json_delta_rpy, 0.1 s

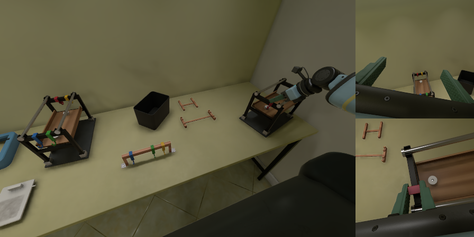R 529 -672 219, 58 13 -81, 23 -97 0, 20. L 405 402 619, 99 -12 -7, -14 -92 -37, 110. Base. Head -20 44. Camera 159 -28 638, 68 -25 -70, -34 -94 0

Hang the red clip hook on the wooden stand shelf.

{"right": {"position": {"x": 0.9, "y": 0.2, "z": -2.3}, "grip": 0.00}}
